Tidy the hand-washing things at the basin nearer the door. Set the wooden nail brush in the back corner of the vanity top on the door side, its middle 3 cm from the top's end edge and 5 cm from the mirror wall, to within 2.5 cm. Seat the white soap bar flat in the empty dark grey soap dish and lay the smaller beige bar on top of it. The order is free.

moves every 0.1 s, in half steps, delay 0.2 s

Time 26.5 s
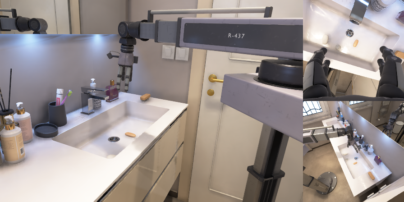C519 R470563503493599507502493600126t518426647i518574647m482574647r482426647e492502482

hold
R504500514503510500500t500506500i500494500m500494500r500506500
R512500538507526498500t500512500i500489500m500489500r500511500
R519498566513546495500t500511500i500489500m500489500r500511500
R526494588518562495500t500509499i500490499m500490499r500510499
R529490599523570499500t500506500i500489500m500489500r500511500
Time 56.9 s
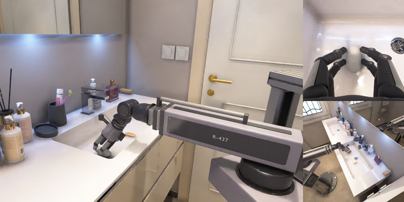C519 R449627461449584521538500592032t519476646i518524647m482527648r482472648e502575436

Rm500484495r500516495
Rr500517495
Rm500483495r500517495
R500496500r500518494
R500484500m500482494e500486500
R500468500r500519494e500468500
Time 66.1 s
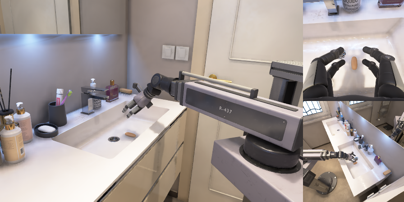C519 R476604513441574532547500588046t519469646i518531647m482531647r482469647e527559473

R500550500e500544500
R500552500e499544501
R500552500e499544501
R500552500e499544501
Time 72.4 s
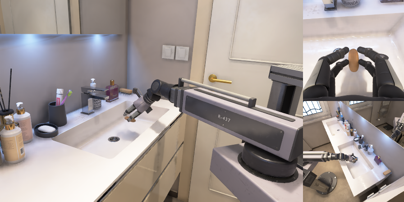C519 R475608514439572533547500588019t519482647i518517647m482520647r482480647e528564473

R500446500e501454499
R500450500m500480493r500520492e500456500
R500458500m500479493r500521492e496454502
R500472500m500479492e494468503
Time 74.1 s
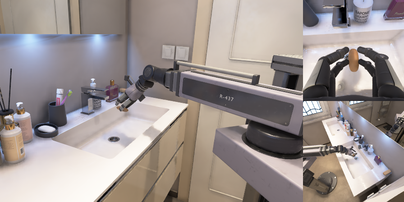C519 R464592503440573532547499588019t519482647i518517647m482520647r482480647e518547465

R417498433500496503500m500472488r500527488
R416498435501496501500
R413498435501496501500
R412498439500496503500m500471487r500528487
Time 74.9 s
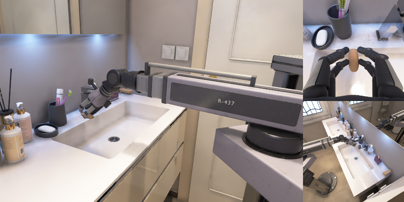C519 R428591475437572530543500590019t519482647i518517647m482519647r482481647e488547444

R408498452501496501500r500530486
R417498457m500469486
R429500465499498501500m500469485
R443500470
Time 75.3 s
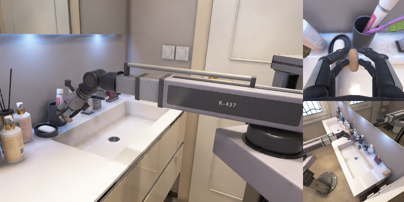C519 R408591464437572529541499591019t519482647i518517647m482519647r482481647e470547437

R459500479m500468485r500531485
R478498488
R490498496m500468484r500532485
R496500499r500532484
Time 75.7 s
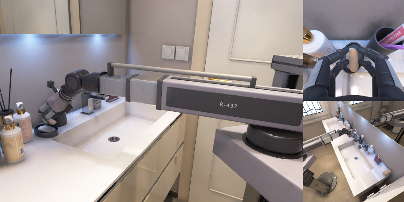C519 R396591457436572528540500592019t519482647i518517647m482519647r482481647e458547432

R499500499m500467484
Rm500467483r500533484
hold
Rr500533483
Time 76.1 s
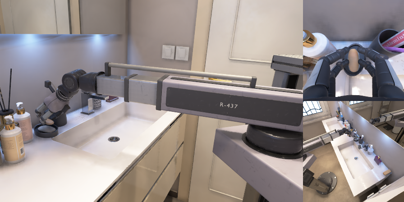C519 R394591457436572528540500592019t519482647i518517647m482519647r482481647e457547432

R499506501500500497500m500466483
R494514503497502492500r500534482
R493518505495504487500m500466482
R492518503494504486500
R494516503495504487500m500465482r500535482
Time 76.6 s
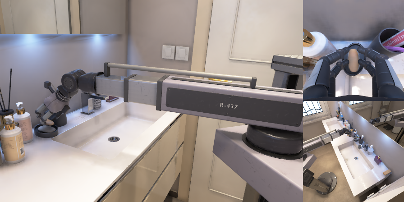C519 R394592457438573527540500592019t519482647i518517647m482519647r482481647e456547432

R494514503495502490500
R496510502495500493500m500465481
R499506501r500536481
R500502500m500464481
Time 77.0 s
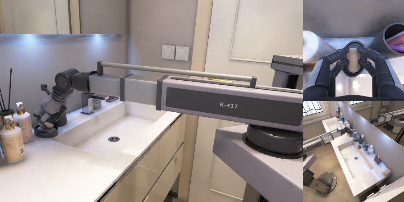C519 R393596458445580526543500590019t519482647i518517647m482519647r482481647e450547434

hold
Rm500468484r500532484
Rm500505500r500495500
Rm500504499r500496499
Rm500504499r500496499
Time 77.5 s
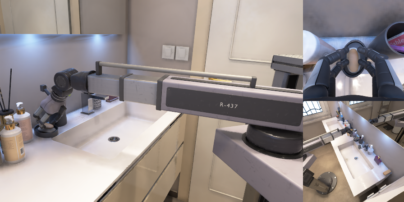C519 R392597458447581525542500591019t519482647i518517647m482519647r482481647e449547435

Rm500505499r500495499
Rm500504500r500496500
hold
Rr500500501
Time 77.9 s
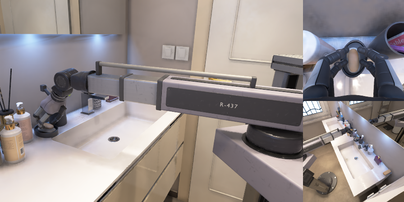C519 R392596458447581525542500591019t519482647i518517647m482525646r482475646e449547435

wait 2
R501494499503500506500t500494500i500506500m500497501r500503500
R506484497506500511500t500489499i500512500m500503500r500497499
R519476491508500518500t500484500i500516500m500509500r500491500
R533472484509500519500t500483500i500518500m500515500r500485500
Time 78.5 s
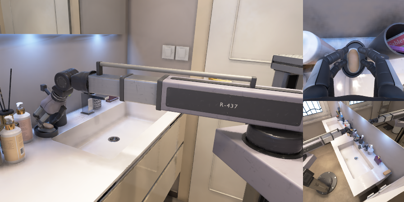C519 R393595458445579526542500591025t519479647i518520647m482525647r482475647e450547434

R558480474506500514500t500488500i500514500r500487500
R578492465i500508500r500492500
R583498462
R579500464t500499500
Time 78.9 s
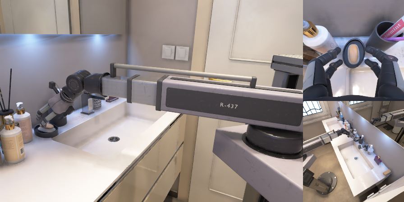C519 R402591453437571530542500591062t519461647i518539647m482539647r482461647e462547429

R562502473
R544502481
R521502489
hold
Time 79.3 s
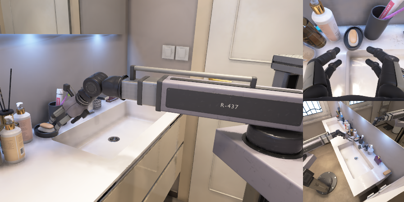C519 R417591447436571530542500591065t519459647i518540647m482540647r482459647e479547421

hold
hold
hold
hold
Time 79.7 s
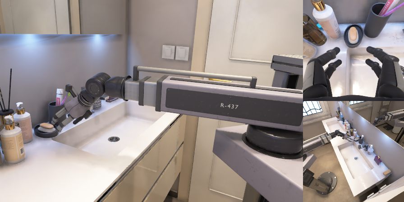C519 R418591446437571530542500591065t519459647i518540647m482540647r482459647e481547420

hold
hold
hold
hold
